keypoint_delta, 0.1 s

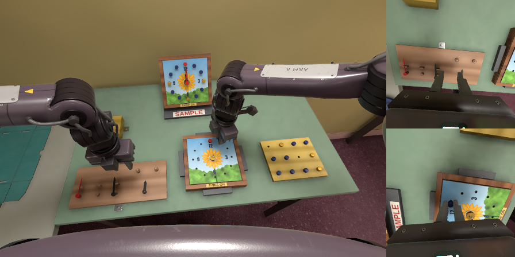R 101 601 354, 0 100 0, 31 0 -95, 13. L -216 547 226, 0 100 0, 99 0 10, 32. Base. Head 0 56. Camera 658, 0 83 56, 100 0 0

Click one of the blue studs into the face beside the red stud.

R500503500505499488497499512 L500500500500500500500500500 B500500500 E500500
